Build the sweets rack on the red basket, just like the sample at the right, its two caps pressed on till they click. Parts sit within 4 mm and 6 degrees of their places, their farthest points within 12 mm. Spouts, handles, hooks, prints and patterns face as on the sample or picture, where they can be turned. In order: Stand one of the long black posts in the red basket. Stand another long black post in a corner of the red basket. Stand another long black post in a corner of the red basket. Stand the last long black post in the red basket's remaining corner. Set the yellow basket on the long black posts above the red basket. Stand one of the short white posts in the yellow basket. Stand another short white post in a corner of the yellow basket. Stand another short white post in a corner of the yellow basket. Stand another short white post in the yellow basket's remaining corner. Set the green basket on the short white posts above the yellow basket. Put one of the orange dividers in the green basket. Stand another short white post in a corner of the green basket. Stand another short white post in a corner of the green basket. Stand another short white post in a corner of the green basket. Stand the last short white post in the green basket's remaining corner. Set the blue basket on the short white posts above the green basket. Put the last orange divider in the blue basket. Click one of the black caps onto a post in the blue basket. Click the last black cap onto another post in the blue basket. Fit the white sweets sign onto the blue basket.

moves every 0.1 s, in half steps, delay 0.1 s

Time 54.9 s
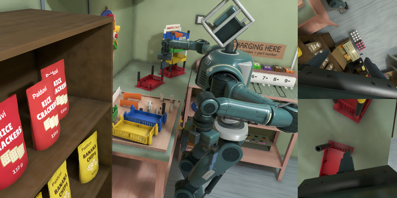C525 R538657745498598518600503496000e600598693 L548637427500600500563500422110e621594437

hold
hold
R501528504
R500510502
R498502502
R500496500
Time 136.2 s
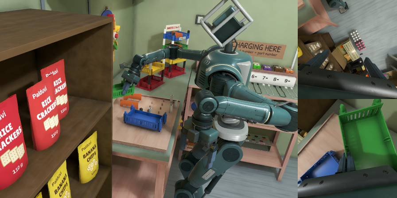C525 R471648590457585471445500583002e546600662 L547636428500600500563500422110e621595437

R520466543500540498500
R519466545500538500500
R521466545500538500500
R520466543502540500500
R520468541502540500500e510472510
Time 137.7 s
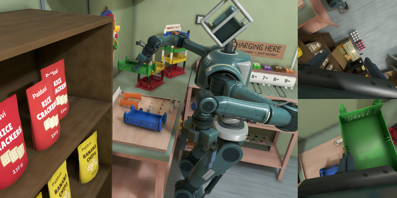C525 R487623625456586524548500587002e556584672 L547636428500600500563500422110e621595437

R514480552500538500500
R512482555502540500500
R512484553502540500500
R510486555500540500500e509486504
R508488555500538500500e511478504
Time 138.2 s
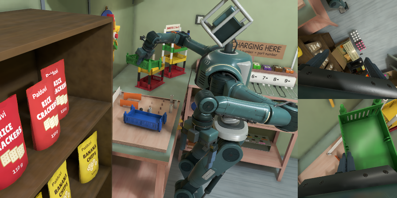C525 R490618639467587538576501565002e559582673 L547636428500600500563500422110e621595437

R507490558500540500500e513478506
R505492558500540502500e511476502
R505496560502540500500e510474500
R503496558502540500500e507472497
R501498559500538500500e505476495
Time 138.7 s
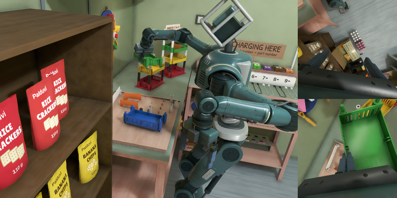C525 R492616655483587547594501533002e561575674 L547636428500600500563500422110e621594437

R501498559500538500500
R501500561502540500500
R502500563502540500500e494488491
R502500563502540500500e496486491
R502496563500540502500e492494491
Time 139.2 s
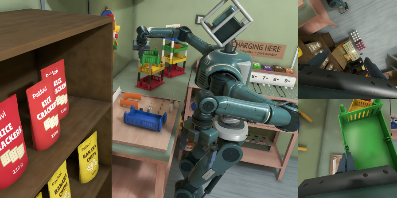C525 R492616671501587550600501497002e561572672 L547636428500600500563500422110e621594437

R500500563500538500500
R498502567502538498500
R501502571502540498500
R501502569502538500500
R500502563500532500500
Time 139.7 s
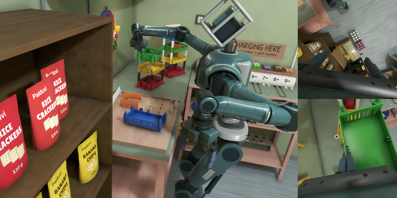C525 R492617689519587546592500462002e556575668 L547636428500600500563500422110e621594437

R499506551500524500500
R499510539502514500500
R499514529502506500500
R499508514
hold
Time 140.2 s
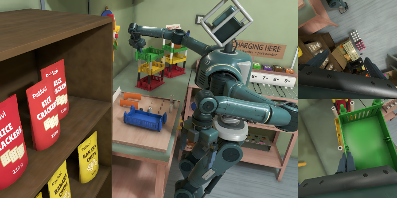C525 R492619700526586543585500448002e551578665 L547636428500600500563500422110e621594437

R500500500
hold
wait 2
R502494500 L500496500
R502482500e500482500 L500484500e500480500
R500466500e500466500 L500466500e500464500
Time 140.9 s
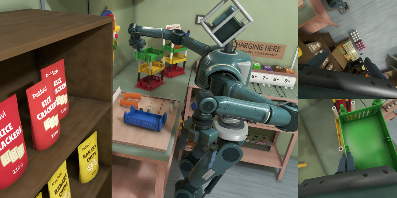C525 R492619700526586543585500448002e552577665 L547636428500600500563500422110e621593437

R500452498e500454498 L500452500e500454500
R500448498e499454496 L500450500e500456500
R500452500e500456498 L500454500e500458500
R500454500e500456498 L500456500e500456500
R500462500e500460500 L500462500e500458500
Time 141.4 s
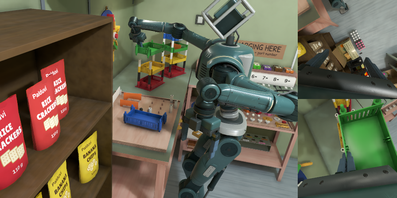C525 R492606700526586543585500448002e551565665 L547623428500600500563500422110e621581437

R500474500e501466504 L500474500e502464502
R500490500
hold
hold
hold
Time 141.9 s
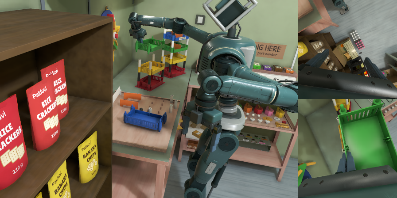C525 R492602700526586543585500448002e551561665 L547619428500600500563500422110e621577437

hold
B500499500
B500494500
L500498500 B500487500
B501480500
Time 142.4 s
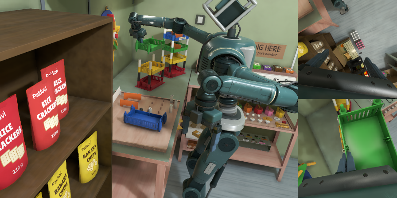C525 R492602702526586543585500448002e552561667 L548619430500600500563500422110e622577439

B501474499
B501469499
B501467499
B502466499
B502467499
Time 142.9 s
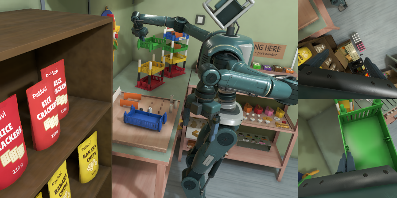C525 R496602719526586543585500448002e555561683 L550619446500600500563500422110e624577455

B501470500
B501475500
B501482500
B501489499
L500502498
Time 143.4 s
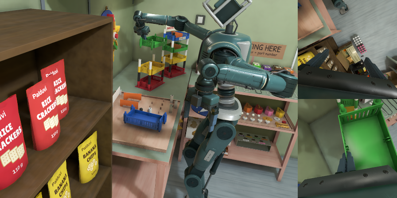C525 R498602731526587543585500447002e558561695 L552619458500600499563499422110e626577466

hold
hold
hold
hold
hold
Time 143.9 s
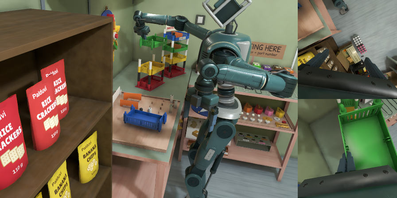C525 R498602731526586543585500447002e558561695 L552619458500600499563500422110e626577466

hold
R502500498
R508502488
R516510479
R526540467
R531570460
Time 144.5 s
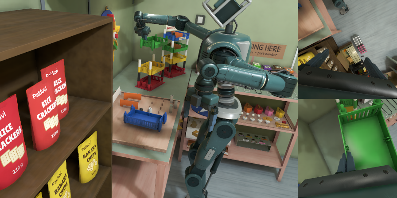C525 R500604727526586543585501447002e562561700 L552619458500600500563500422110e626577466

R528578462
R519566472498500498500
R511548484
R506536491498500500500
R504518497
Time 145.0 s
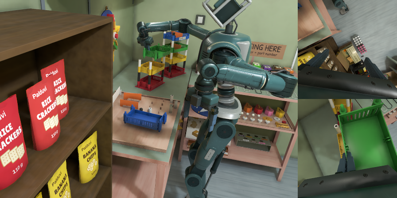C525 R506621720526587543585500447002e566567705 L552619458500600500563500422110e626577466

hold
R500498500
hold
hold
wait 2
R490500512
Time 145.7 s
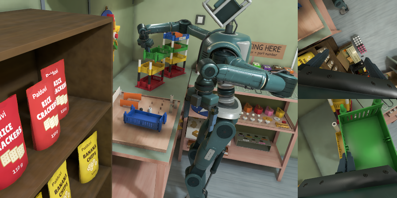C525 R506622720526587542585500447002e566567705 L552619458500600500563500422110e626577466

R482502524
R478502533498500498500
R476502535498502498500
R476500533
R477500529
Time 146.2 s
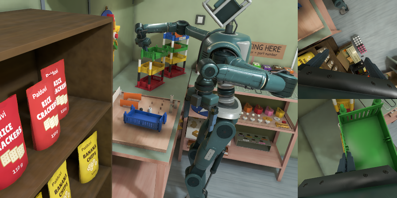C525 R500623728527587540584499446002e560569700 L552619458500600499563500422110e626577466

R484502521
R490506512
R495506507
R498502502
hold
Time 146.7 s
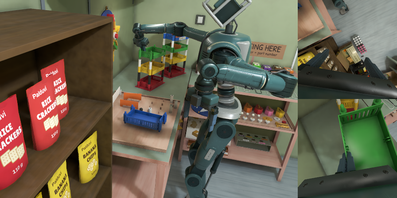C525 R498624731527587541585499447002e557571697 L552619458500600500563500422110e626577466

hold
R502500500
R502504500
R502506500
R502510500
R502512500
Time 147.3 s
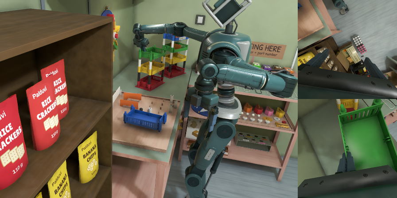C525 R498625731527587541585499447002e557571697 L552619458500600500563500422110e626577466

R500512500
R500512500
R500512500
R500512500
R500512500
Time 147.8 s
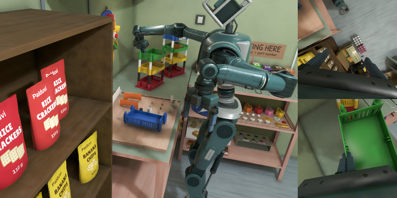C525 R498628731527587541585499447002e557573697 L552619458500600500563500422110e626577466

R500512500
hold
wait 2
R500506500
R500504500498500500513
hold
